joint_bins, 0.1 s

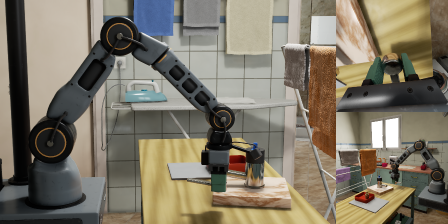R joints -2 27 108 0 44 15, 499 17 79, 1 0 -100, -22 -98 0, 41. Torso joints 505. Base. Camera 272 -1264 493, 7 98 -16, 100 -7 0

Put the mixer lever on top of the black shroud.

125 124 119 128 141 131 84 128 128 128 128
